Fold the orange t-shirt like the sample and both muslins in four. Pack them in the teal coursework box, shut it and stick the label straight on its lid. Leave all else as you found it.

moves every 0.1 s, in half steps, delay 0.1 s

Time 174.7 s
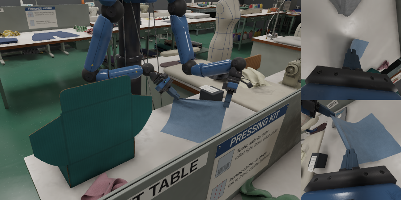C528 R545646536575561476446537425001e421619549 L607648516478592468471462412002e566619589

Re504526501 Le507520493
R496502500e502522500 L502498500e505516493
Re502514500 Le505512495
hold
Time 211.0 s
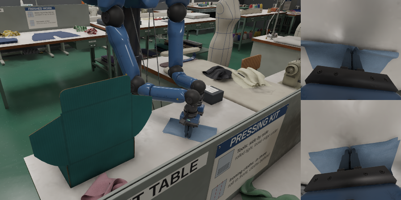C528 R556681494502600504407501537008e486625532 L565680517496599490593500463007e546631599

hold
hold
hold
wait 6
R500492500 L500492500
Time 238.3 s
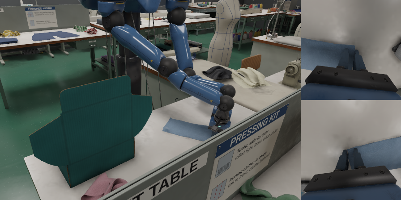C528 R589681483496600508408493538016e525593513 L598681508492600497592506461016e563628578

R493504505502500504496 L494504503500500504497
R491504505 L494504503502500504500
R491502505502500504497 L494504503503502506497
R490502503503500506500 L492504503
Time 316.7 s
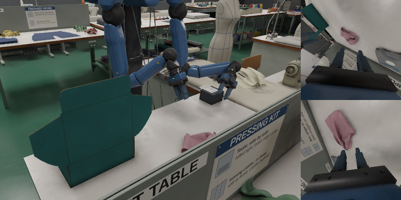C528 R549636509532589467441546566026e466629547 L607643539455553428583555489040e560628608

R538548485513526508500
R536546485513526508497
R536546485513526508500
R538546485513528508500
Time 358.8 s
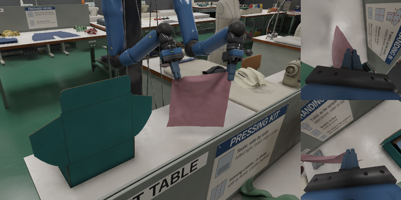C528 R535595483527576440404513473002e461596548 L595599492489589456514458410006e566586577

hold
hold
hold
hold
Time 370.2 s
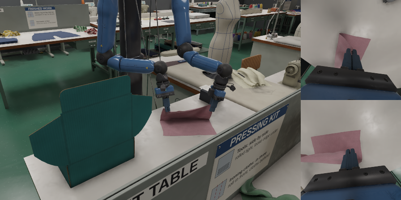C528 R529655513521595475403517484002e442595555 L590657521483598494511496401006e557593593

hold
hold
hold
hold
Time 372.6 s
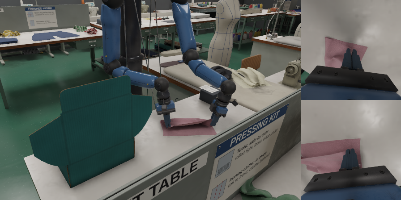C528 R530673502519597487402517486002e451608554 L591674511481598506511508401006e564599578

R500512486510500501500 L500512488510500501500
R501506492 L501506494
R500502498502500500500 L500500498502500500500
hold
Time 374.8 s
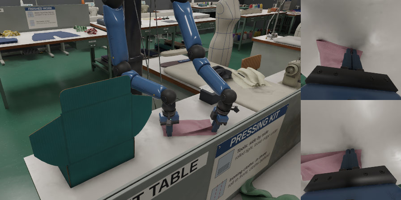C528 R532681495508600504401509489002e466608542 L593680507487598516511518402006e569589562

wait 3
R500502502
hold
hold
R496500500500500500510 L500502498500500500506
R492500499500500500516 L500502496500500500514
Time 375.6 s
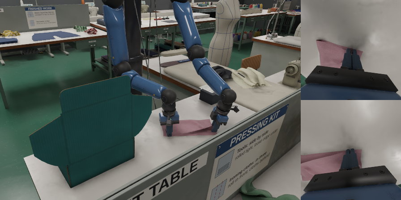C528 R532681495508600504401509489002e466608542 L593680507488598516511518402006e568589563

R490502499 L499500492
R492500499500500500522 L499502492500500502512
R494500497 L501502490
R494502497500500500510 L501502490500500500509
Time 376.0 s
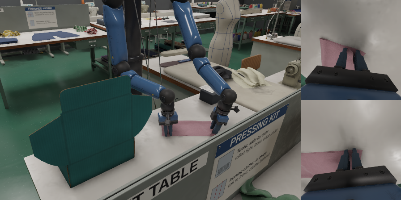C528 R530680495508600504401509489020e465608543 L593680506488598516511517402027e569587561

R494502499 L501502490
R494502499500500500504 L501502492500500500506
R494502499 L501502492
R494502499 L501500494
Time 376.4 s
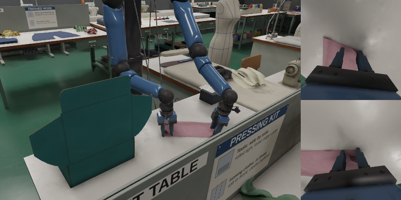C528 R529680495508600504401509489033e464608544 L593680504488598516511517402042e570585558

L500500496
hold
L500500498
R498500500 L500498500
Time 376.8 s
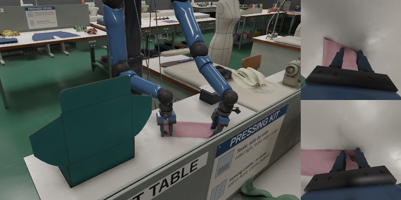C528 R528680495508600504401509489033e464608544 L593680503488598516511517402042e570584557

R498488500 L500488500
R502474500500500500507 L500476502496500500503
R508462503500500502500 L497462506492500499500
R513456504 L494454513489500495500
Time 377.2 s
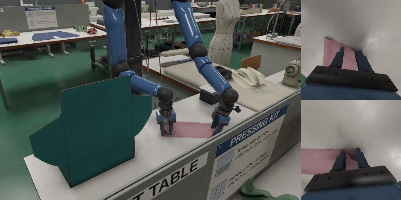C528 R528678494508600504401509489033e463608544 L593677502488598515511516402042e569587560

R517454506500500502514 L490448517487502494503
R527450509500500504500 L485442524485502494500
R536448512499500504500 L479438529483500492500
R527462509 L485456522489500493500
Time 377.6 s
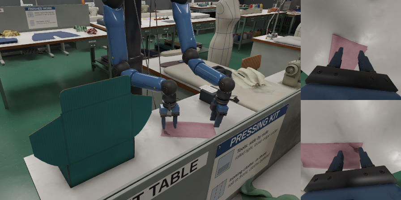C528 R532668496506600504401507489047e465608543 L591666506492600505511506401048e562598575

R511486505500500502500 L493482509496500499500
R502498500
hold
hold
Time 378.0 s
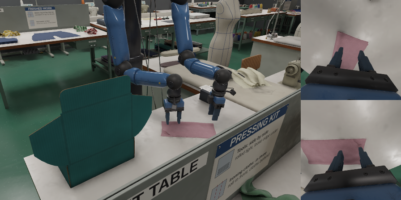C528 R535663497504600503401505489047e468607542 L589660509494600499511500401048e559602582

hold
hold
hold
hold
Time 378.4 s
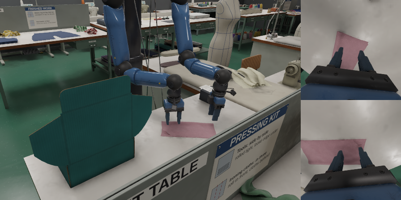C528 R535663497505600504401505489047e468607542 L589660509494600500511500401048e559601581

L500500498
hold
hold
R496508502500488500496 L495498507500488500503
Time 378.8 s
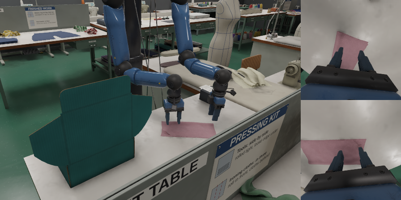C528 R535663497505600504401505489047e468607542 L589660509494600500511500401048e559601581

R495516505498474500492 L491496511500478500500
R493518505496470502500 L490498513500474500500
R492518503496468502487 L490498513500474500505
R492520503498468502500 L489498511500472500500
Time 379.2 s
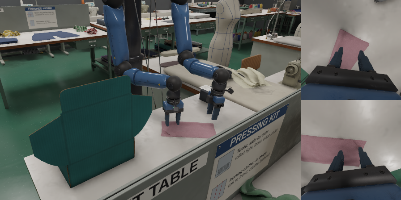C528 R534666498503600503404504474040e467608542 L588660510494600499524500403048e557602584

R495520505498470500496 L489498511500472500500
R495520505496470500500 L491498511500474500500
R493520505496470502495 L491496511500474500503
R495520505496470502500 L490496513500474500500
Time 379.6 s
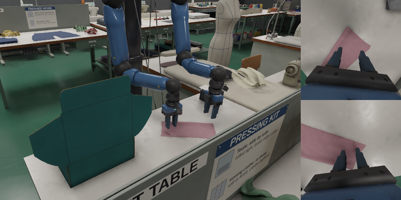C528 R533670498501600502412502452030e466608543 L586659513495600498544500410053e556604587

R494522503498472502500 L489496511498474500500
R496530502498482500500 L489498511500474500500
R500536500 L489498511500474500503
R500530500 L491496511500474500500
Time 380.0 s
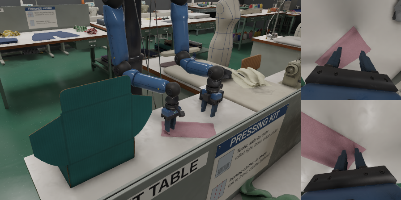C528 R532676499500600500423500436025e466608544 L583659516496600496561500421056e554605591

R500516500 L492498513500474500500
R500510500 L492498513500474500500
R500508500 L489498511500474500503
R500504500 L489498511500474500500
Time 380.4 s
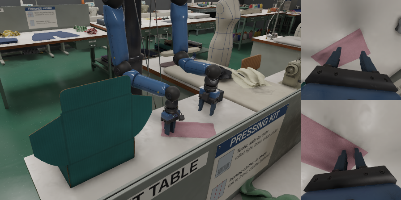C528 R532681499500600500424500436025e466608543 L581658518497600495576499435059e552606594

R498504500500500500504 L492498513500472500500
L491496511500472500500
R496504499502500500509 L491498511500474500504
R496504497 L491498511500474500500
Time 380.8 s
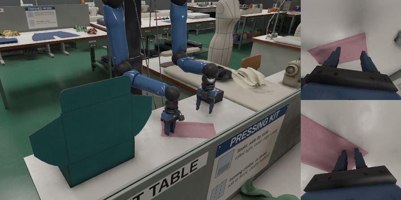C528 R532681499500600499424500436025e467608543 L579657521498600494588499452062e550607598

R494504497500500500504 L489496511498474500500
R494504497 L489498511498474500500
R494504499500500502504 L489498511500474500503
R494504499 L491496511500474502500
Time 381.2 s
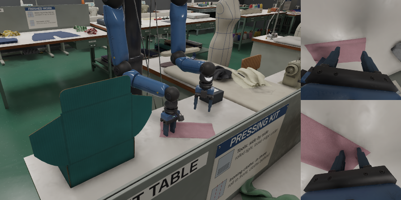C528 R531681498500600500424500435038e466608543 L577657524499600493596499471066e549608601

R494504497502500500504 L491498511500474502500
R494504497 L491498511500474500500
R494504497500500500504 L491496509500476500500
L495498507500484500500
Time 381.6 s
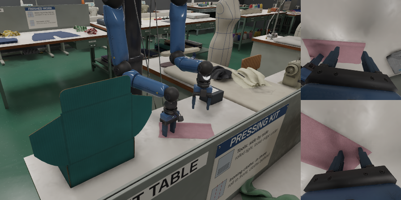C528 R531681498500600500424500435045e466608543 L575656526500600493600499490069e547608604

R494504497500500500505
R494504497
R496504497 L500500498
R496504499
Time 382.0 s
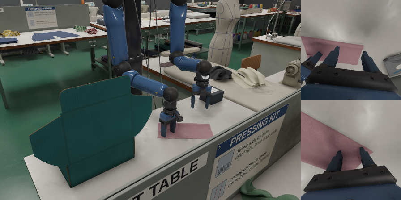C528 R530681497500600499424500435054e466608543 L575656527501600493600499498069e547608606

hold
hold
R498502500
R498490500
R500478500502502500500
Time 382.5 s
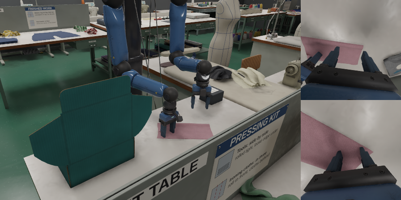C528 R529681497500600499424500435054e466608543 L575656527501600493600499497069e547608605

R512466497500512500500
R524460495500522500500
R530458494500528500500
R529458492500528500506
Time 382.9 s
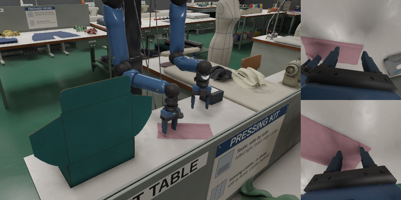C528 R532674496500600500418500442054e467608543 L574656527501600493600499497069e547608605

R530452496500530500500
R531450502500532500500
R520468501500522500500
hold
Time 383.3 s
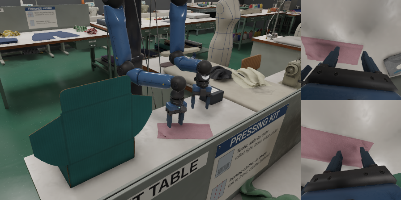C528 R538664496500600500407500463060e472607540 L575656527501600493600499497069e547608605

hold
hold
hold
R486508504503488496500 L479518491
R473518509507478489500 L455534479500498500500
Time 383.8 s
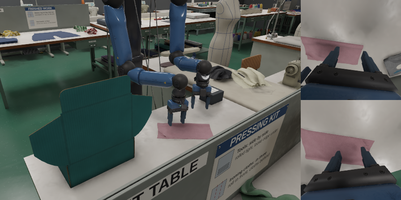C528 R539663496500600500406500466060e472607540 L574656527501600493600499497069e547608605

R465524510506476487500 L447540476
R465522508506476487500 L447540476500498502500
R465522510506474487500 L447542476500498502500
R469522510505476489500 L451540478
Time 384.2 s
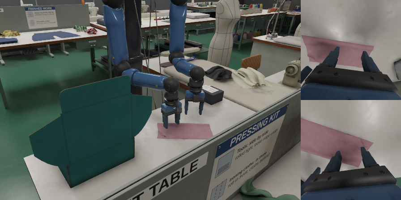C528 R532667498508600505414510450060e465608544 L564665522500600493600500499069e546608604

R481524506503486494500 L466538486498498502500
R492528503 L483536494
R498530502 L492536501
R498528502 L494536501500500500500
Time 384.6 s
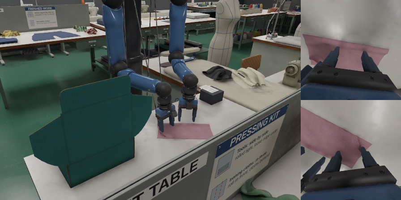C528 R528673499513599509421516441060e461608546 L556673519500600493600500500069e545608602

R498518502 L494528501
R500510500 L498518500
R500506500 L500516500
R500506500 L500514500
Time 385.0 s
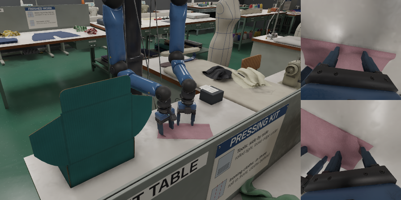C528 R528677499513599509421516441060e461608546 L555680519500600493600500500069e545608601

R500506500 L500508500
R500506500
R500506500
R500506500
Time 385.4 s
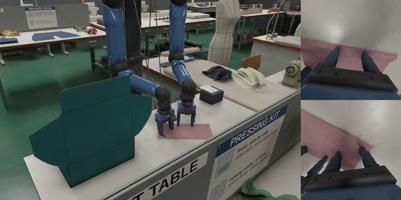C528 R528679499513599509421516441060e461608546 L555681519500600493600500500069e545608601

R498504496
R495502495
R495502493
R495502493
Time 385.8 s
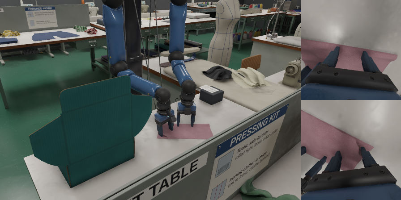C528 R527679499513599509420515441060e461608546 L555681519500600493600500500069e545608601

R495502491
R495502491
R493502493
R493502493
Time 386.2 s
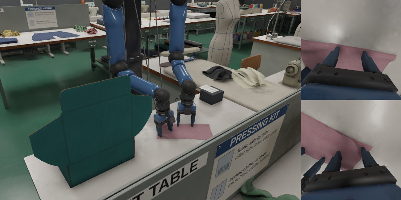C528 R526679497513599509421515441060e461608546 L555681519500600493600500500069e545608601

R495502493
R495502493
R493502491
R493502491
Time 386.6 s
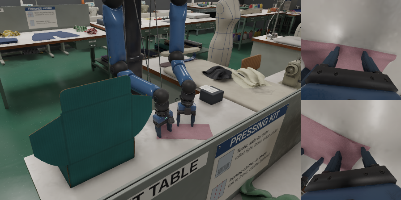C528 R525679496513599509421515441060e461608546 L555681519500600493600500500069e545608601

R495502493
R497500494
R497496494
R498492496
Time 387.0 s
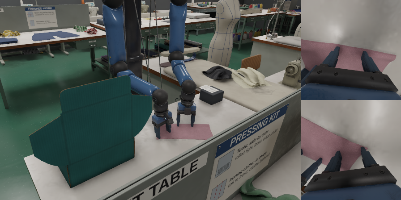C528 R524679495512599509420515441060e461608545 L555681519500600493600500500069e545608601

R500490498
R502488498500502502500
R513480494500512504500
R530474494501522506504
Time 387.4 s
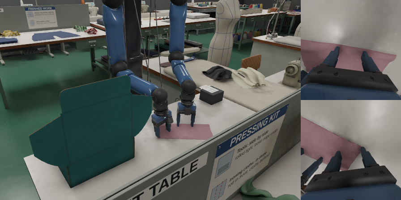C528 R523677494512599509420515442060e461608545 L555681519500600493600500500069e545608601

R538472497501526508500
R538472499501528510506
R540472499501528508500
R536474498501526508500
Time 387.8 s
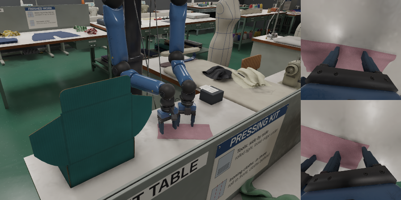C528 R531671493508599508410511458066e466608542 L555681519500600493600500500069e545608601

R522484499501516506500
R508494499
hold
hold
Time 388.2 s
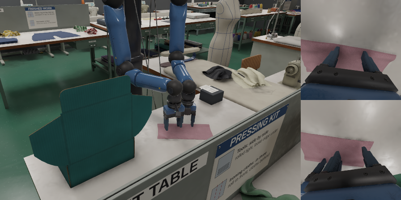C528 R536668493505600507405507470066e470607539 L555681519500600493600500500069e545608601

hold
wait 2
R502502498
hold
hold
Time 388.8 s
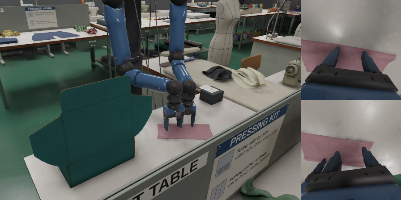C528 R536668493505600507405507469066e470607539 L555681519500600493600500500069e545608601

R500500500
hold
R510504501500506502500
R530512498499518504500
R544518497499524504503
R548520498499526506500
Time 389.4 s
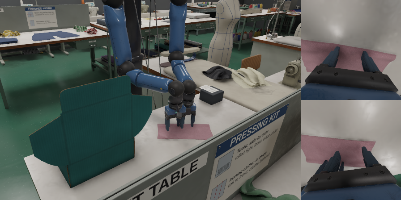C528 R538669493504600506403505475066e473606538 L555681519500600493600500500069e545608601

R548518498499528506500
R548518498499528506500
R540518497500520504500
R528518499500510502500
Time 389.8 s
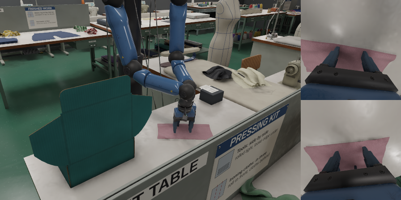C528 R549673493500600505400501496069e483603533 L555681519500600493600500500069e545608601

R520520499
R516520500
R514518498
R506518499
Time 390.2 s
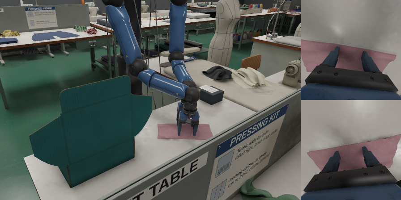C528 R554678493500600505400500500069e488601530 L555681519500600493600500500069e545608601

R502516498
R500516498
R500512498
R498512500
